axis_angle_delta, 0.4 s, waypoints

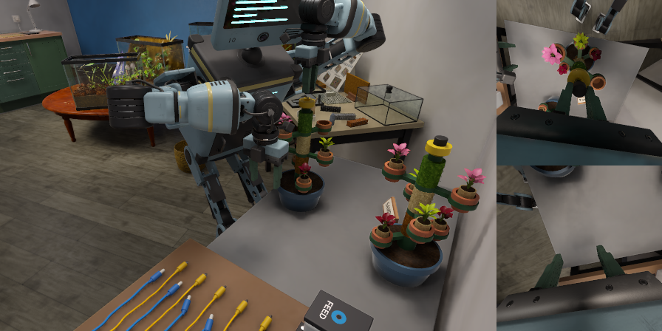R 463 -198 923, 1 1 -100, 95 31 1, 62. L 381 31 1119, -1 0 -100, -25 97 0, 24. Base. Camera 1002 -637 1373, -71 50 -50, 59 81 -2

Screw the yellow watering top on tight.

right position: 0.0 0.0 0.0
left position: -0.2 -0.2 -1.7; rotation: -0.33 0.94 0.00 0.5; gripper: 1.2
base: 0.0 0.0 0.0
